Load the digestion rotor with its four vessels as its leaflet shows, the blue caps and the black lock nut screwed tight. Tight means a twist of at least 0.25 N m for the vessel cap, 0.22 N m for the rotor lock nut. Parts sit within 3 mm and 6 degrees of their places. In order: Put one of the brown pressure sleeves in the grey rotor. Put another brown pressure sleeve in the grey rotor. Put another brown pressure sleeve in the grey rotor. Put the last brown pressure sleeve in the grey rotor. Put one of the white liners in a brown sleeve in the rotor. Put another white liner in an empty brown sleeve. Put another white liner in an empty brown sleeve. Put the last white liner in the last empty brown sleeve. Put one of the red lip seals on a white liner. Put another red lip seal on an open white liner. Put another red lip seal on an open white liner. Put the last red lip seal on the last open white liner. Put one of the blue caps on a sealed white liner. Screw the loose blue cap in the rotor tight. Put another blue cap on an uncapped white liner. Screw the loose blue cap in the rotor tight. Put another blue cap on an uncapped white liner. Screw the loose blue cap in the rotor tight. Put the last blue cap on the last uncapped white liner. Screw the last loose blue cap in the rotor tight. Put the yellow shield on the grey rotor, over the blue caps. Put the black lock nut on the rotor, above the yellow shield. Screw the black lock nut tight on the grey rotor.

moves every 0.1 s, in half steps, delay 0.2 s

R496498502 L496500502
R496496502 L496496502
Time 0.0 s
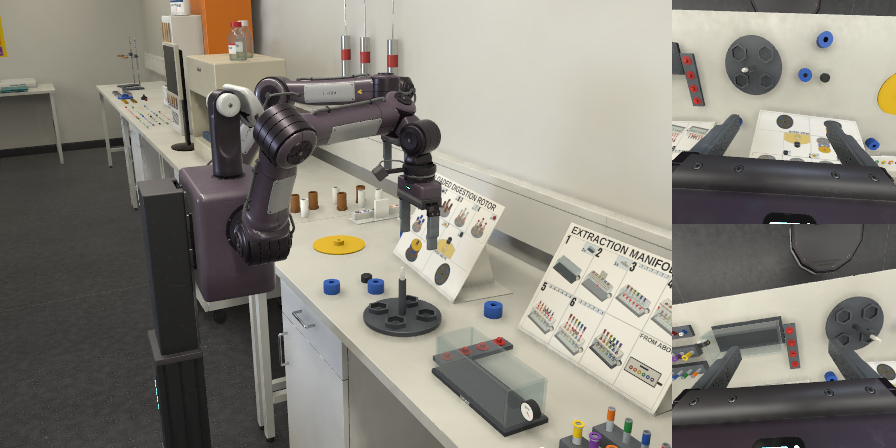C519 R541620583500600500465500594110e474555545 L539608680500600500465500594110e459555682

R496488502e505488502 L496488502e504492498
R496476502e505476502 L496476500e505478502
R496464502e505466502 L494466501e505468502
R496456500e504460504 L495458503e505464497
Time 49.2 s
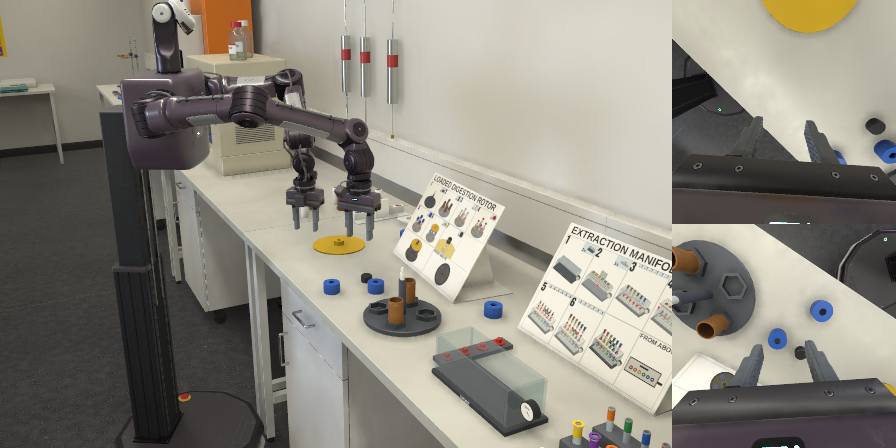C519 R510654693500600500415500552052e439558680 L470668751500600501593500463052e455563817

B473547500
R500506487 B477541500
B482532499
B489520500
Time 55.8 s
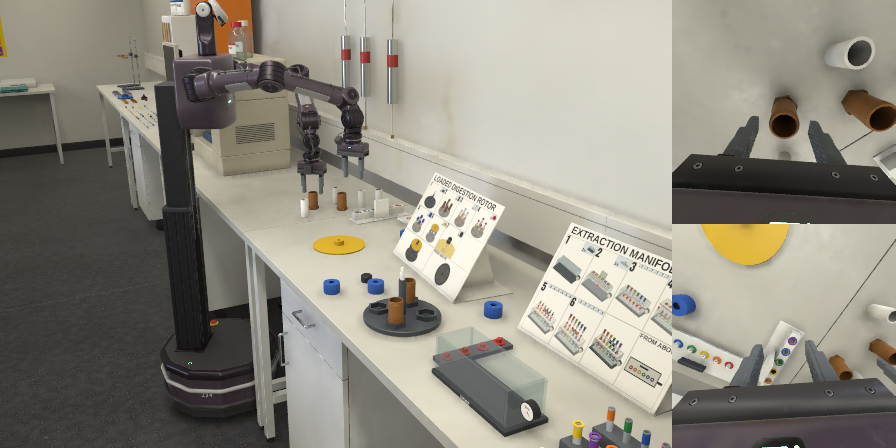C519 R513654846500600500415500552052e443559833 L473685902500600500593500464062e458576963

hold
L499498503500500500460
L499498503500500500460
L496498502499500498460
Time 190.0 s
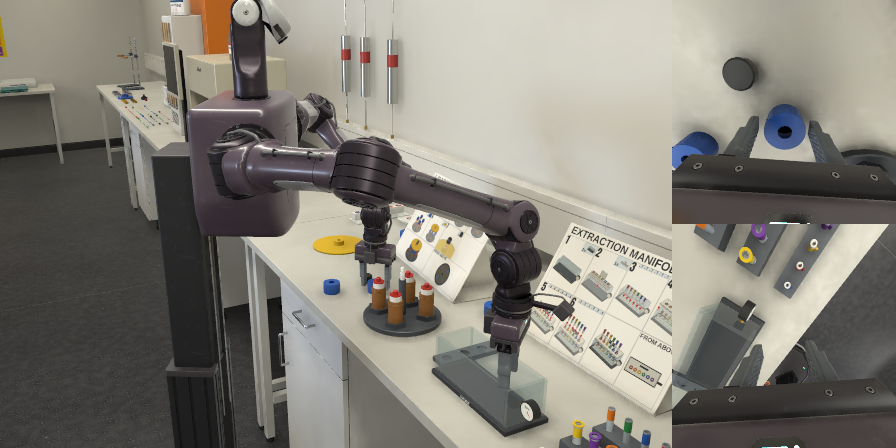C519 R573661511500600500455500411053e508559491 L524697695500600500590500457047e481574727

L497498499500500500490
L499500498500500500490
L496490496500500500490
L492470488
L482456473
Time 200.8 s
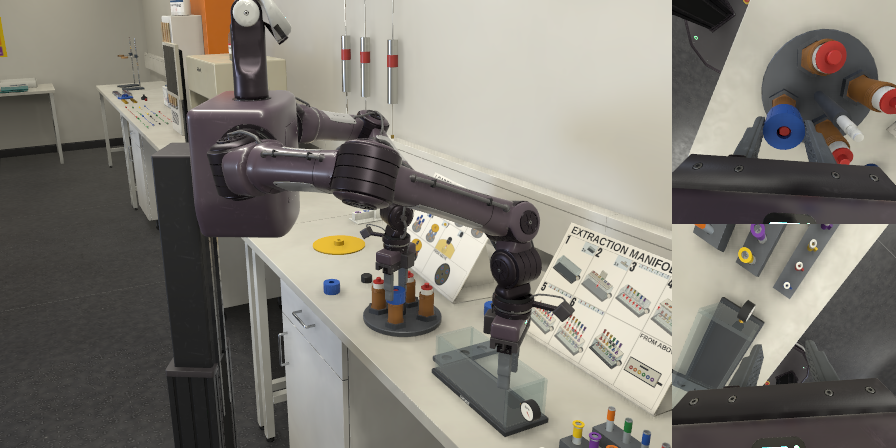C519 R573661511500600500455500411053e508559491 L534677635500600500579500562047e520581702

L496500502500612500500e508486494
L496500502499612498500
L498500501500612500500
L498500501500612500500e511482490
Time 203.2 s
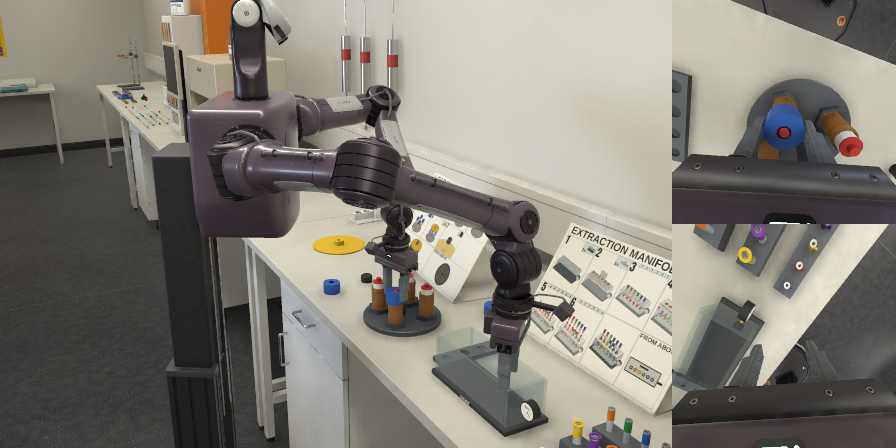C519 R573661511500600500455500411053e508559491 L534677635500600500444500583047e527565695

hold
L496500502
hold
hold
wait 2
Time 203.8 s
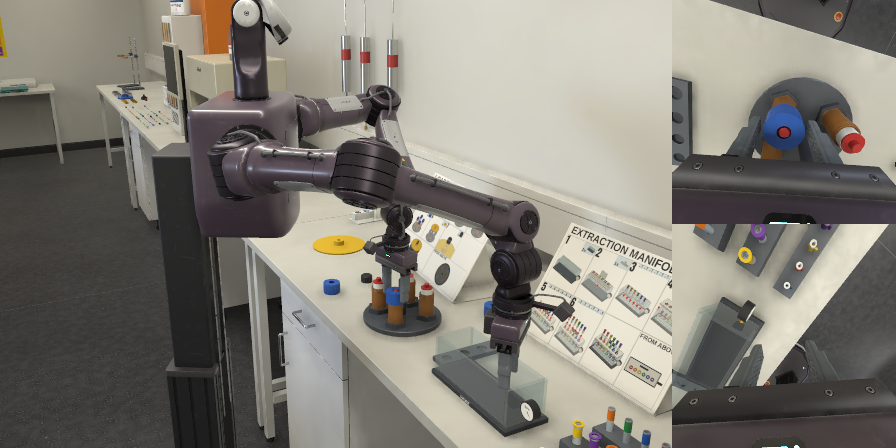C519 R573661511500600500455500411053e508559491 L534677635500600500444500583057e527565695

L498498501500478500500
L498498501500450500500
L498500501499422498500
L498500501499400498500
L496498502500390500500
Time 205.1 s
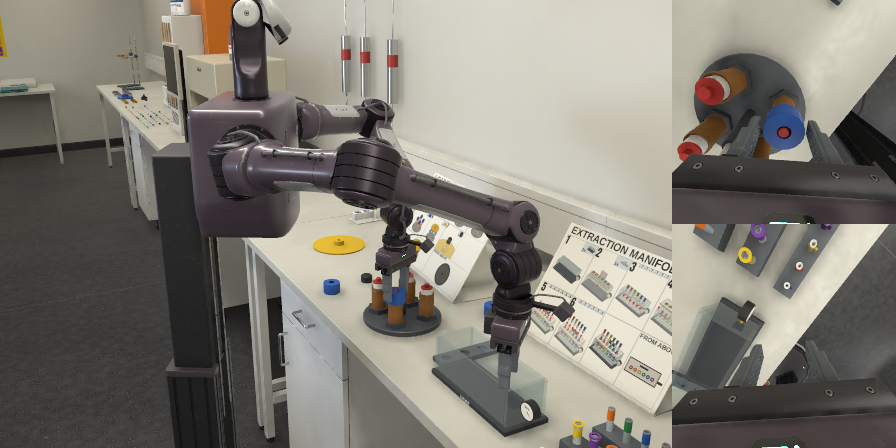C519 R573661511500600500455500411053e508559491 L534677635500600500451499413057e522575701

L496498502502388499500
L497498499499390498500e496510502
L497500499499388498500
L498500501500388500500
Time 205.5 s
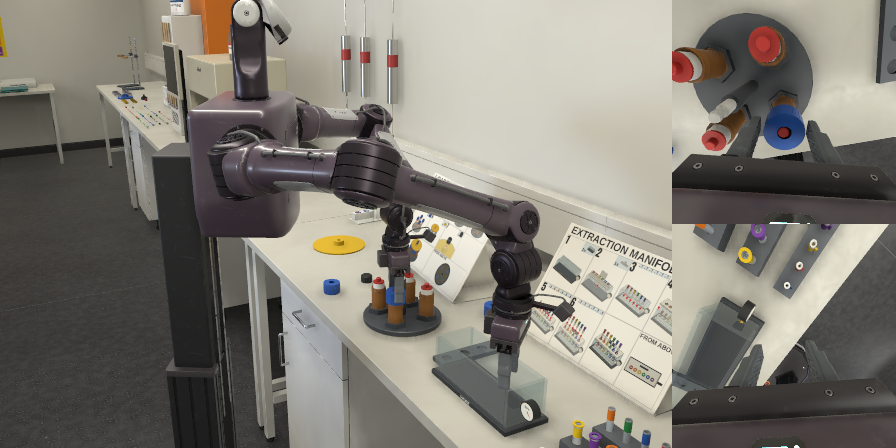C519 R573661511500600500455500411053e508559491 L534677635500600500543500410057e521579702

L496500502500388500500
L498498501500388500500
L498498501500388500500e499510498
L498500501500390500500
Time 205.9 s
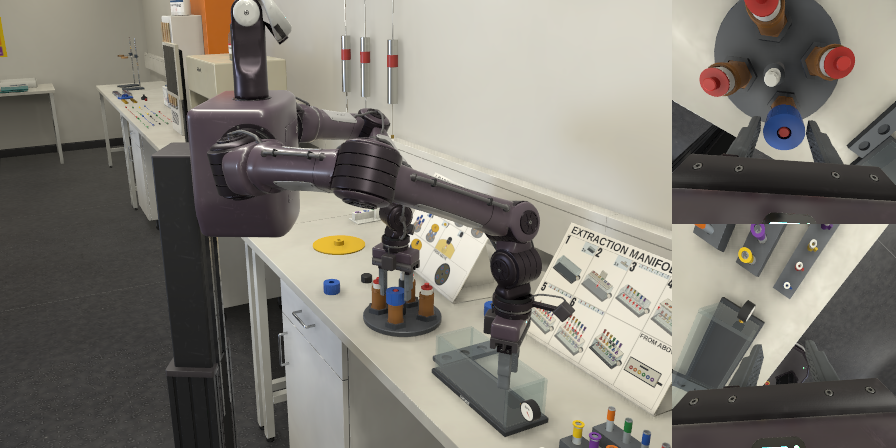C519 R573661511500600500455500411053e508559491 L534677635500600500593500463057e520582702

L497500499500390500500
L497498499500388500500e505494497
L498498501500388500500
L498498501500388500500e502500499
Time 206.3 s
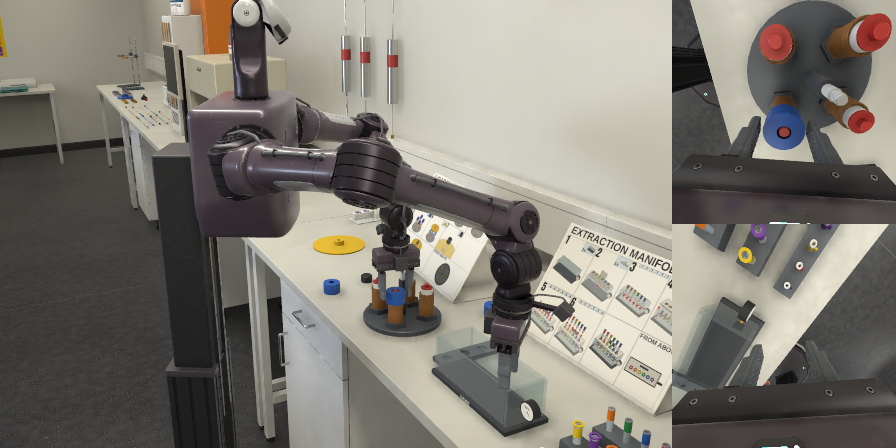C519 R573661511500600500455500411053e508559491 L533677635500600500589500545057e519583702

L496500502500392500500
L498498501500412500500
L496500502500438500460
L498500501500466500460
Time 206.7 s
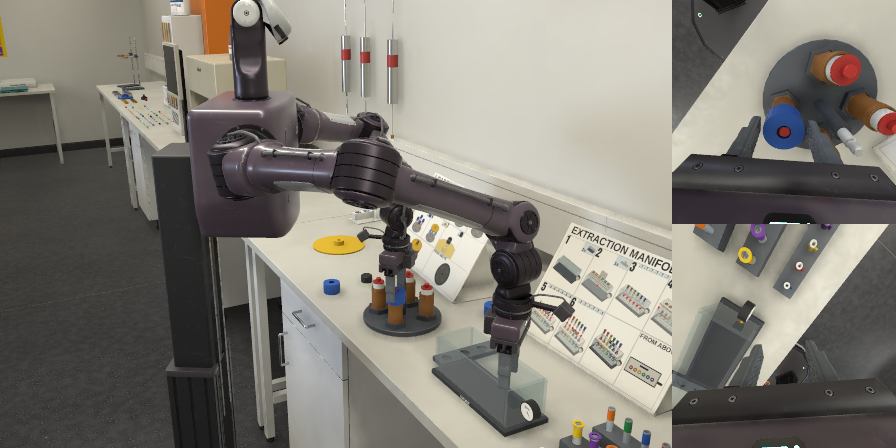C519 R573661511500600500455500411053e508559491 L534677635500600500532500595057e519585703

L498500501500488500460
hold
L498498501499502498460
L498498501499502498490
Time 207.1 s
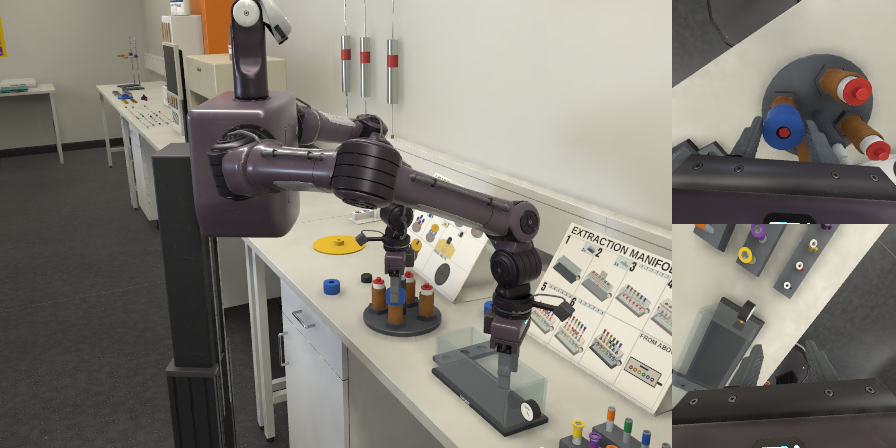C519 R573661511500600500455500411053e508559491 L534677635500600500517500598046e518585703

L498498501500504500490
L498498501500524500490
L498498501500548500500
L498498501500578500500e508488494
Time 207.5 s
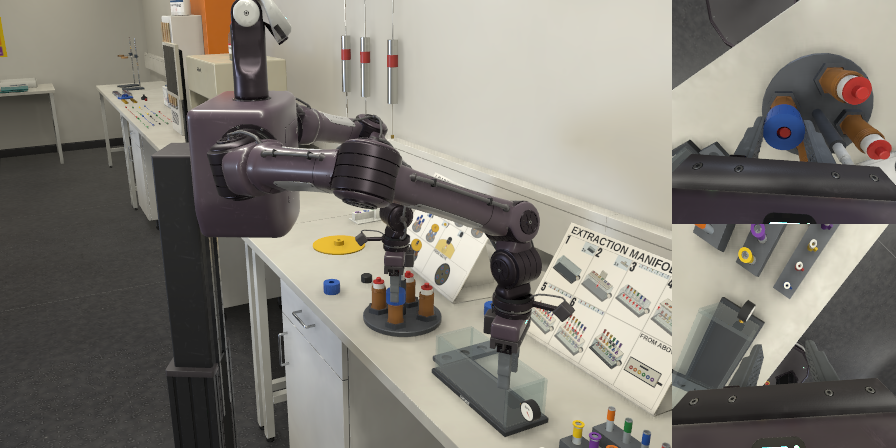C519 R573661511500600500455500411053e508559491 L534677635500600500525500597046e518585703

L498498501500600500500
L497498499500610500500
L497498499500612500500e510488493
L498498501500612500500
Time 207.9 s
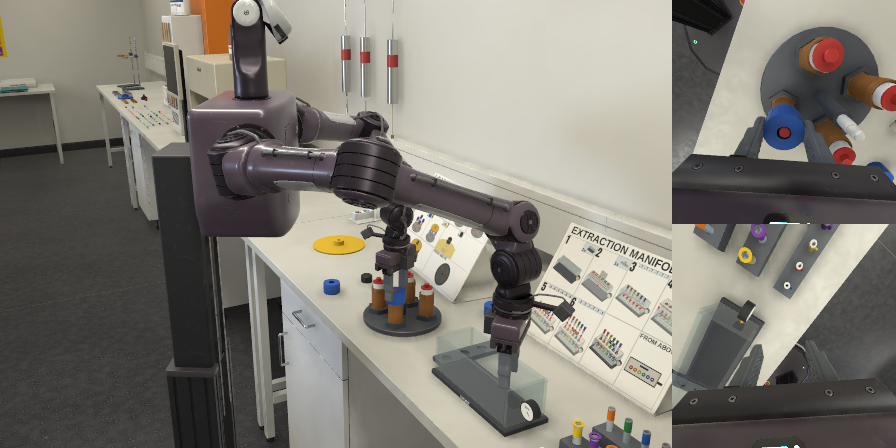C519 R573661511500600500455500411053e508559491 L534677635500600500581500558046e519583702

L496498502500612500500e508486494
L496498502500612500500
L496498502500612500500e508484494
L496498502500612500500
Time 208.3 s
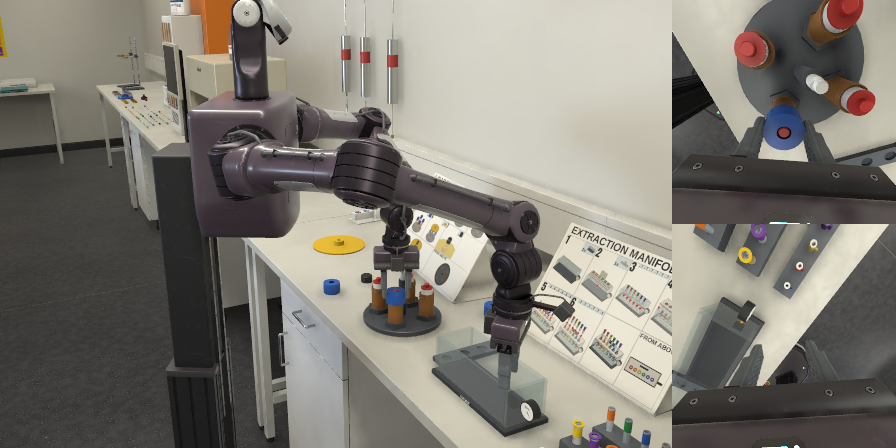C519 R573661511500600500455500411053e508559491 L534677635500600500597500477046e521580702

L496498502500612500500
L496498502500612500500e510484488
L496500502500610500500
L498498501502612499500
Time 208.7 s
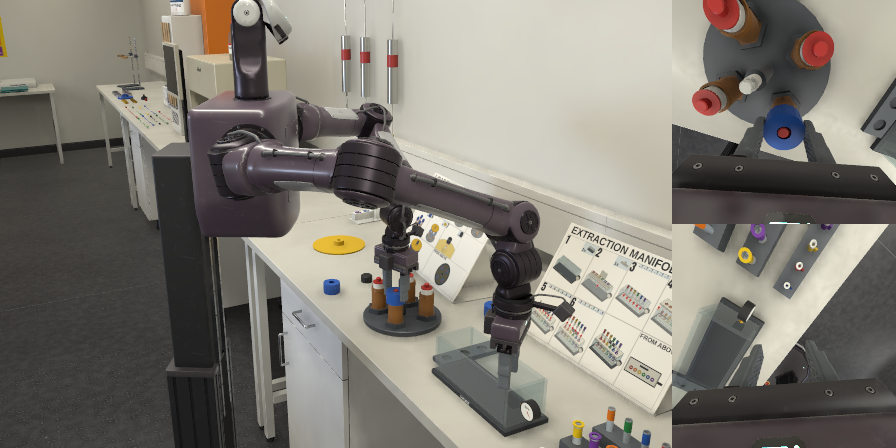C519 R573661511500600500455500411053e508559491 L534677635500600500547500412046e522577701

L498498501502612499500e512480489
L498498501500612500500
L498498501500612500500
L498498501502612499500
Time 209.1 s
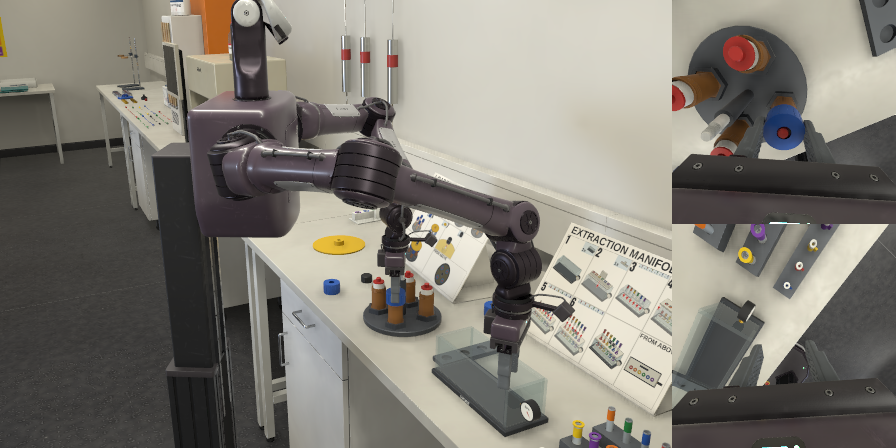C519 R573661511500600500455500411053e508559491 L534678635500600499465499406046e524573699

L498498501500612500500e510480484
L499498503500612500500
L499498503500610500500
L498498501502610499500
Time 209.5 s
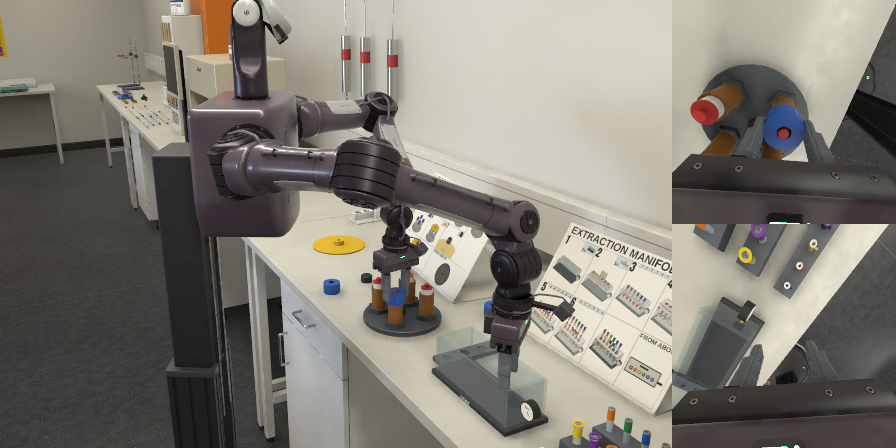C519 R573661511500600500455500411053e508559491 L534678635499600500407499464046e525569697

L498498501501612497500e507494492
L498498501499612498500
L499498503500608500500
L498498501500588500500
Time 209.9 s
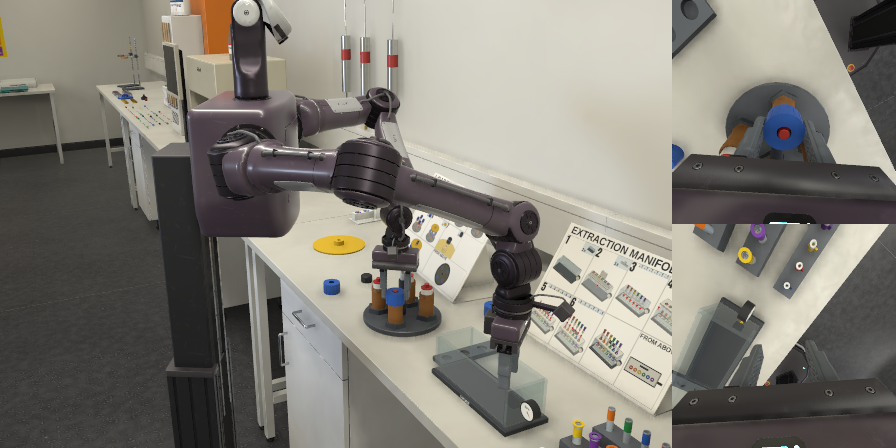C519 R573661511500600500455500411053e508559491 L533678635500600500411500546046e526567696

L498498501500564500514
L498498501500534500511
hold
hold
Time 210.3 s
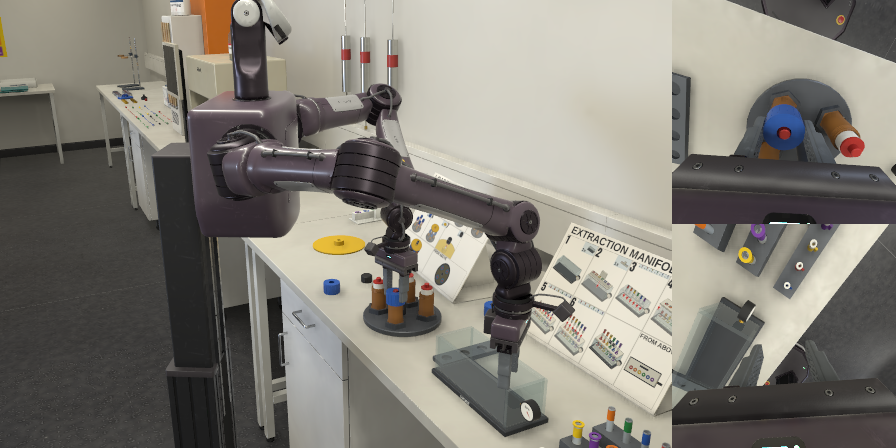C519 R573661511500600500455500411053e508559491 L534678635499600500444500583052e527564695

hold
hold
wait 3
L498500501500476500500
L498500501500448500500
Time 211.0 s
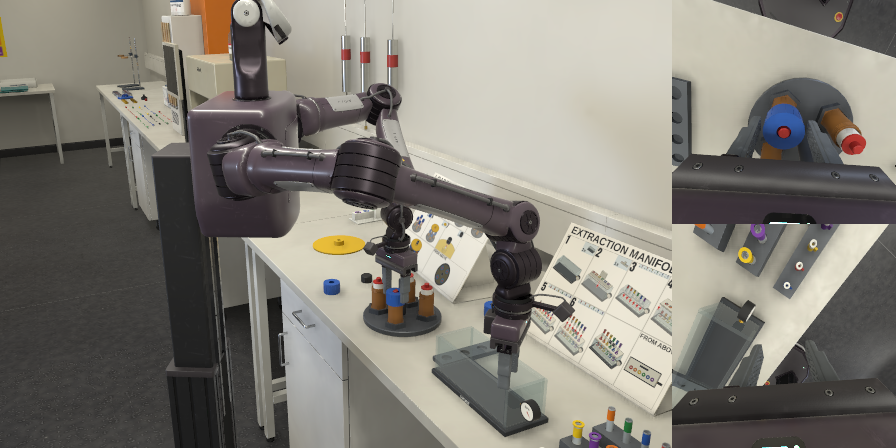C519 R573661511500600500455500411053e508559491 L534678635499600500444500583057e527564695

L498500501500418500500
L498498501499396498500
L496498502500384500500
L496500502500384500500e495520503
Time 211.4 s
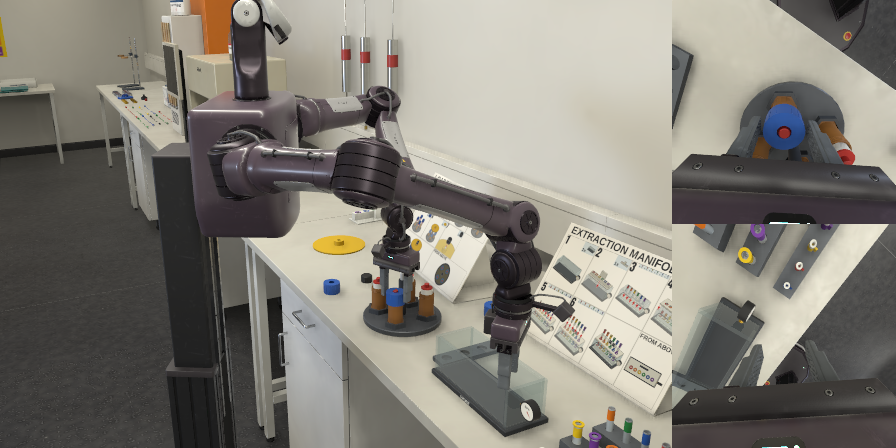C519 R573661511500600500455500411053e508559491 L534678635500600500408500539057e526568697

L498500501500384500500
L497498499500382500500
L497498499500382500500
L498500501502384499500e500512500
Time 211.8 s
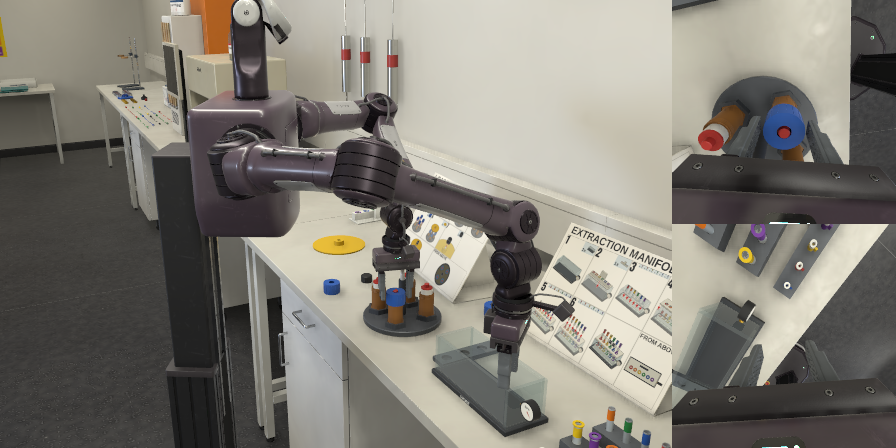C519 R573661511500600500455500411053e508559491 L534678635499600500407499463057e524573699

L498500501502384499500
L498498501500382500500
L496498502500382500500
L498500501500384500500
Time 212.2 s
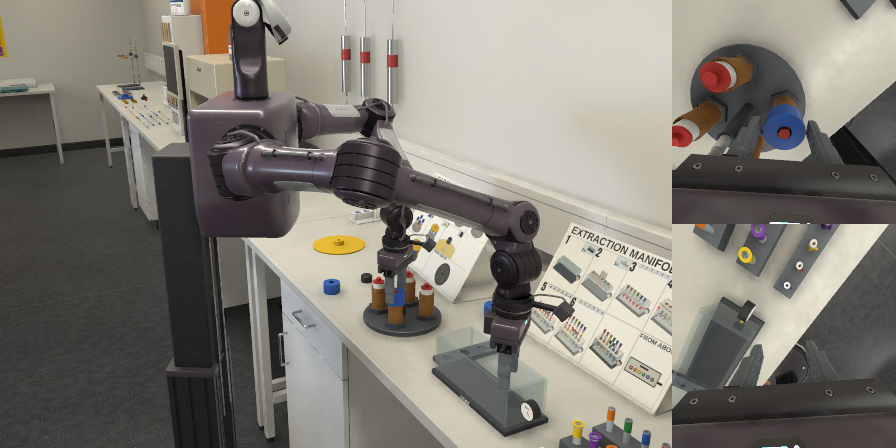C519 R573661511500600500455500411053e508559491 L534678635500600500470500405057e522576700

L498500501500384500500e496514502
L498500501500384500500
L498498501502384499500
L496498502502382499500
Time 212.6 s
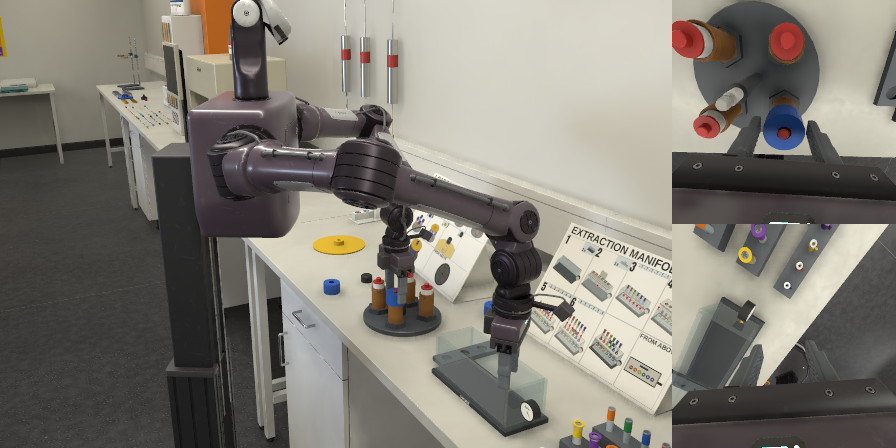C519 R573661511500600500455500411053e508559491 L534678635500600500556500417057e521580702

L498498501500382500500e497510499
L497500499500382500500
L497500499500384500500
L496500502500384500500
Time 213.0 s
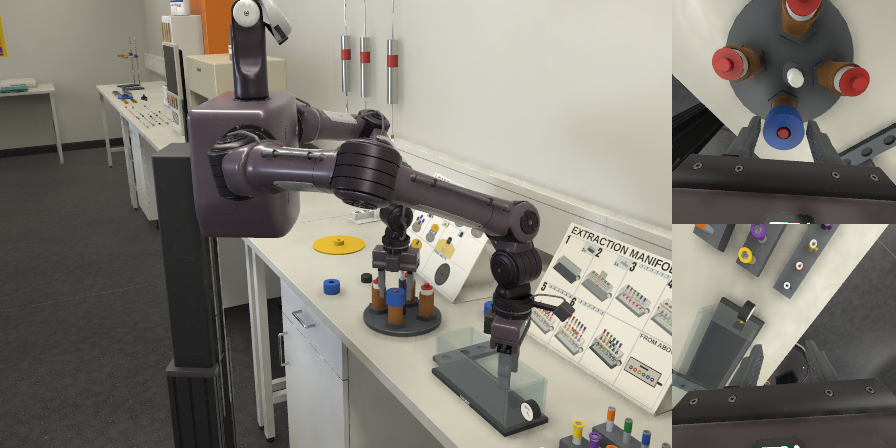C519 R573661511500600500455500411053e508559491 L534678635500600500600500502057e520583702

L498498501500382500500e504496498
L498498501500386500500e509486495
L500498500499408498500
L496500500500434500460
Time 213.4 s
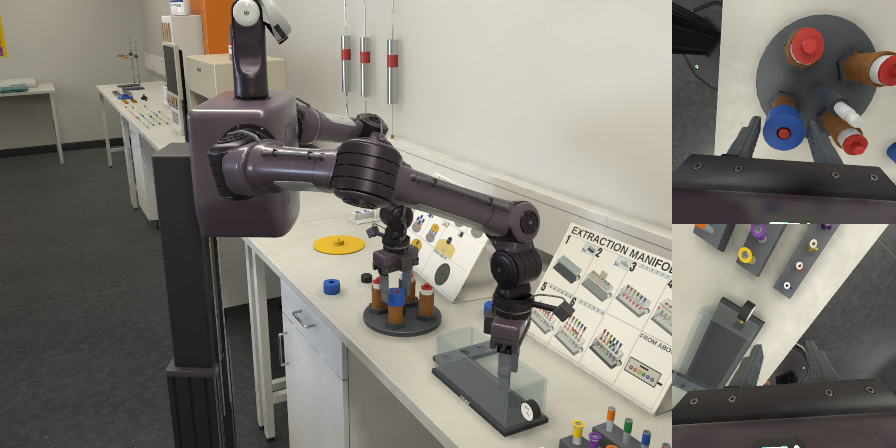C519 R573661511500600500455500411053e508559491 L534678635500600500570500572057e519583702

L496500500500466500460
L498498501500490500460
L498498501500498500500
L498498501500500500460
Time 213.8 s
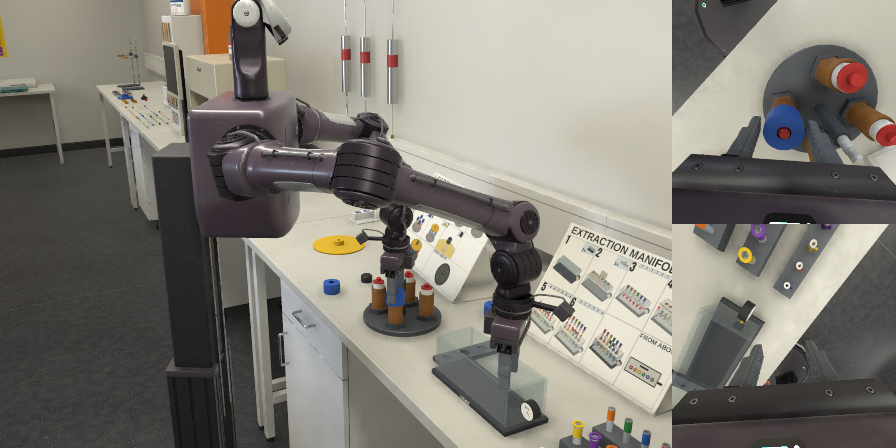C519 R573661511500600500455500411053e508559491 L533678635500600500535500594057e519584703

L498500501500500500490
L498500501500504500490
L498500501500524500490
L498500501500550500500
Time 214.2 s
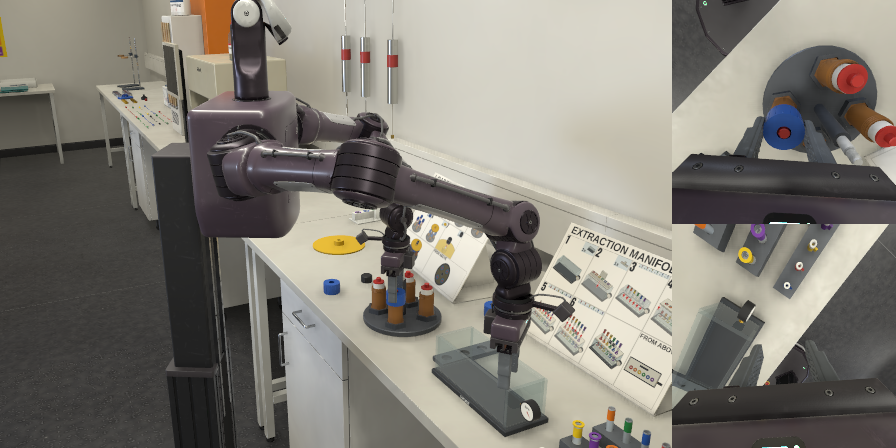C519 R573661511500600500455500411053e508559491 L534678635500600500535500594047e519584703

L498500501500578500500
L498500501500600500500e508488494
L498500501500610500500
L498500501500610500500e509484495
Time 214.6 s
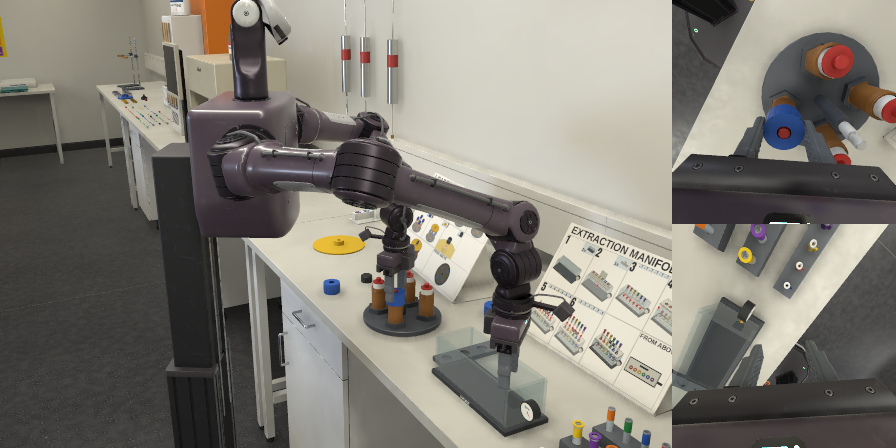C519 R573661511500600500455500411053e508559491 L534678635500600500573500568047e520583702

L498500501500610500500
L498500501500612500500
L498500501500614500500e510482493
L498500501500612500500
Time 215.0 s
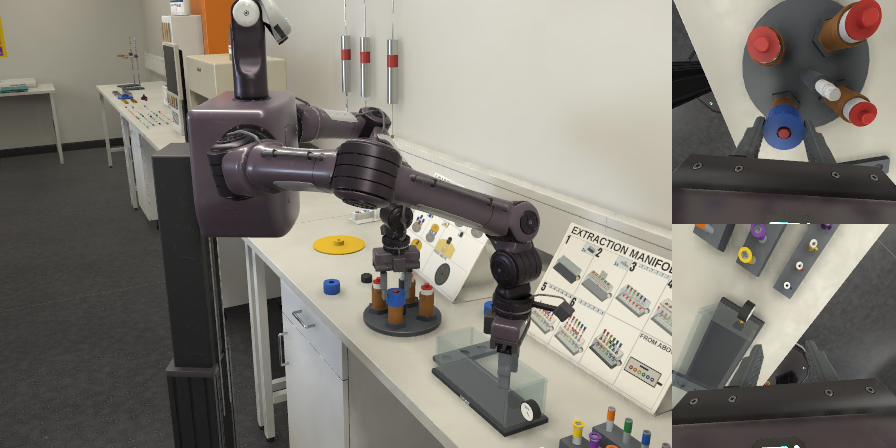C519 R573661511500600500455500411053e508559491 L534678635500600500600500491047e521580701

L498500501500612500500
L496500502500612500500
L496500502500612500500e511480490
L496500502500612500500
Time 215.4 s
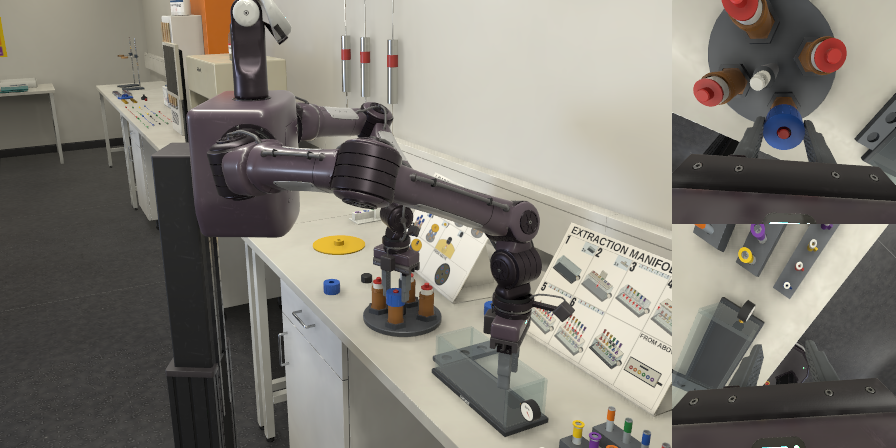C519 R573661511500600500455500411053e508559491 L534678635500600500550500414047e522576701

L496500502500612500500
L496500502500612500500
L498500501500612500500
L498500501500612500500e512480487
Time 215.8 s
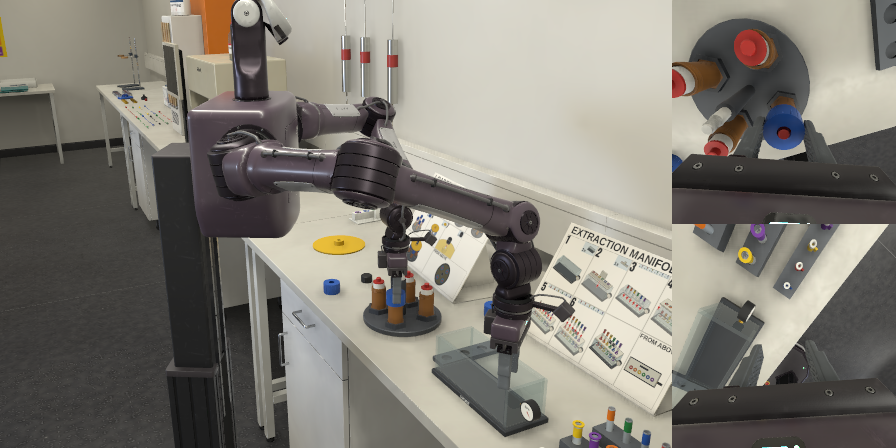C519 R573661511500600500455500411053e508559491 L534678635500600500478500402047e524573699

L498500501500612500500
L498500501502610499500
L498500501502602499500e512482483
L499500503500592500500e505490493
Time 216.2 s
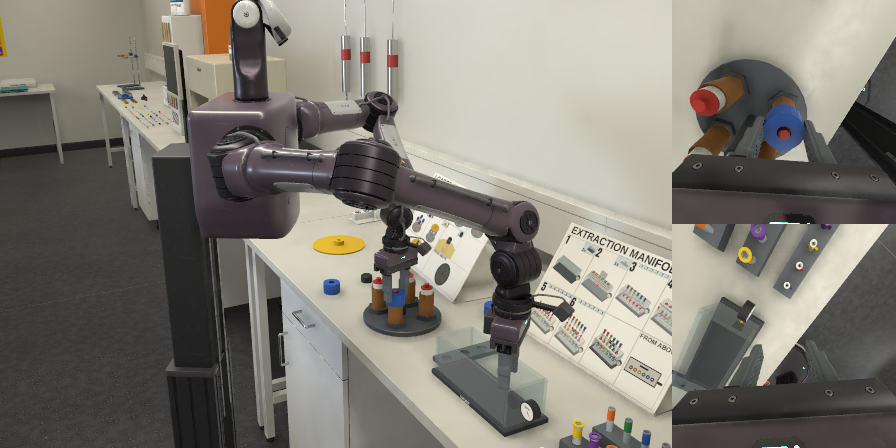C519 R573661511500600500455500411053e508559491 L534678635500600500412500452047e526569697

L499500503500578500500e501506502
L498500501500564500500
L498500501500550500500
L498500501500536500500
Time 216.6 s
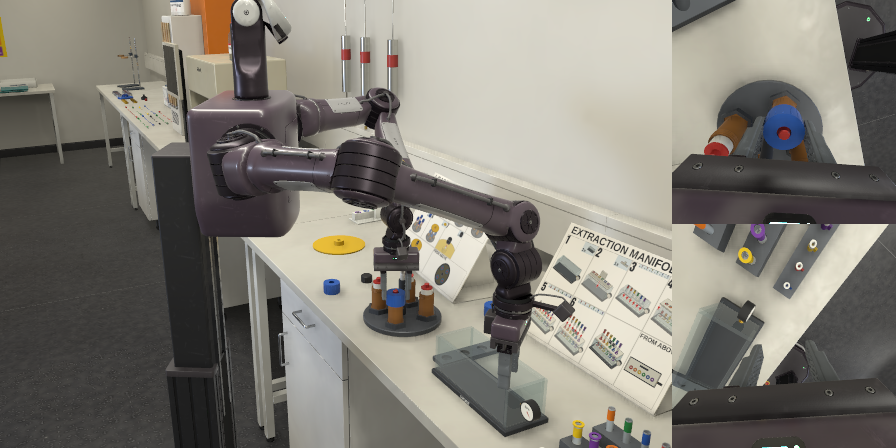C519 R573661511500600500455500411053e508559491 L534678635500600500401500514047e526568696

L498500501500522500500
hold
hold
L498500501500506500514
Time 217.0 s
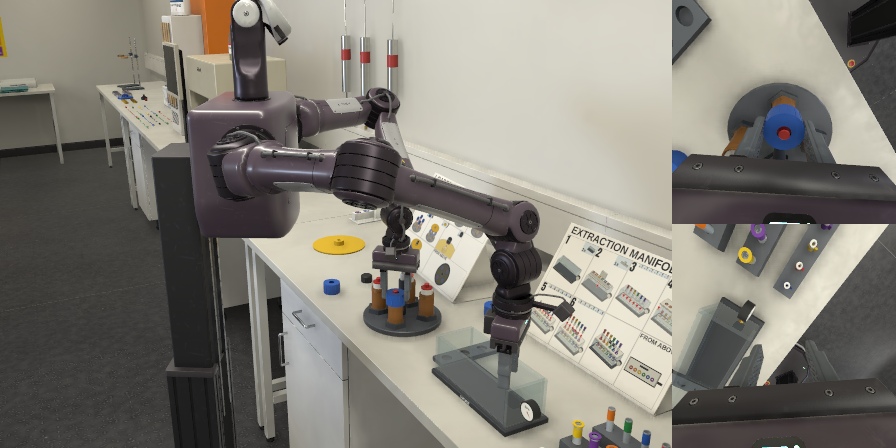C519 R573661511500600500455500411053e508559491 L534678635500600500406500534046e526567696

hold
hold
hold
hold
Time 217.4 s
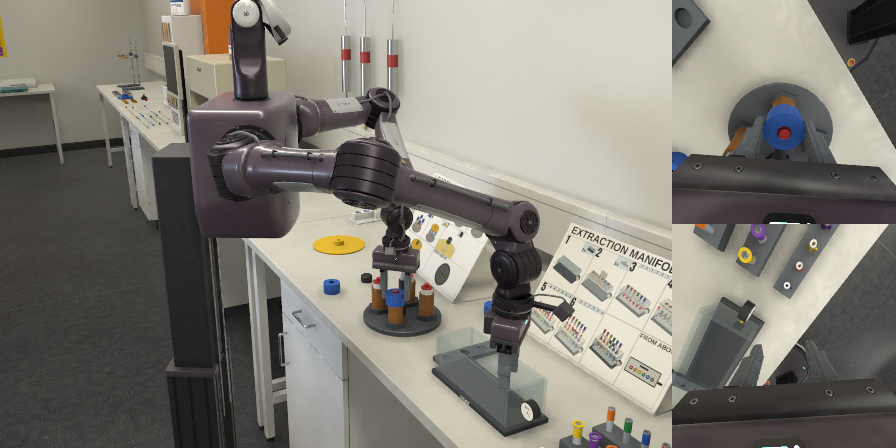C519 R573661511500600500455500411053e508559491 L534678635500600500406500535060e526567696

L496498502
L496496502
L496482502
L501464502499498498512
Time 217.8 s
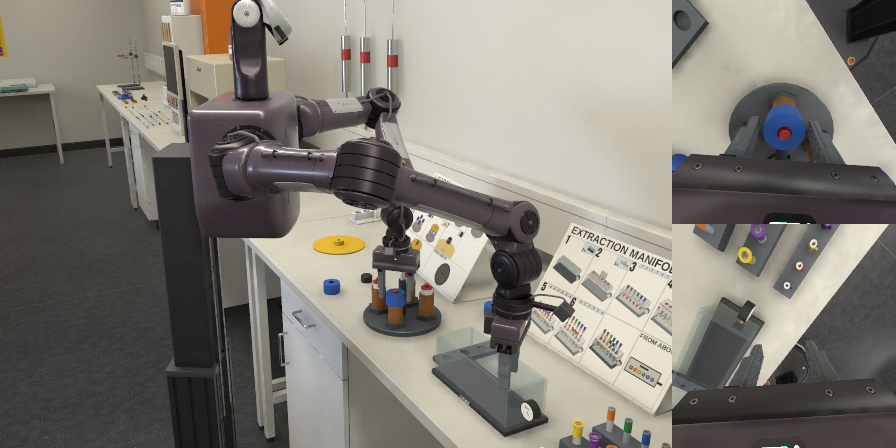C519 R573661511500600500455500411053e508559491 L534678635499600500407499536060e526567696

L515450504499490498500
L533448508500480500500
L558460513501472502500
L581474518500468500500
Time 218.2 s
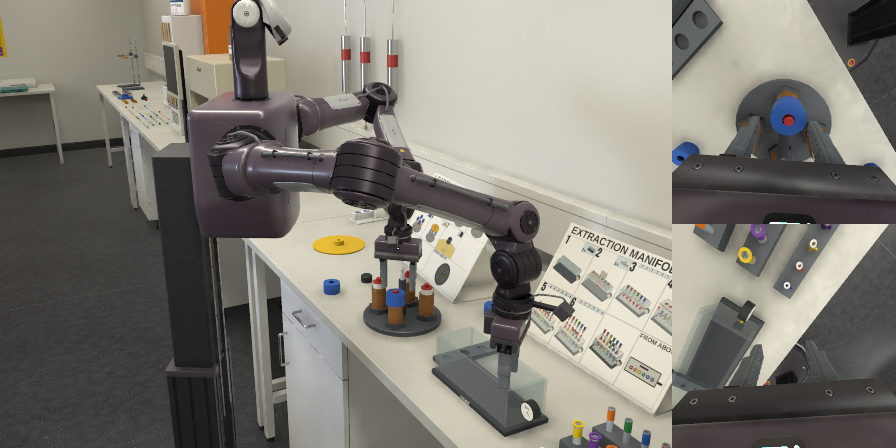C519 R573661511500600500455500411053e508559491 L537669636500600500404500529065e524562699

L589486520500466500500e509492487
L590496522500466500500e514496479
L590504522500466500500
L586512524500466500500
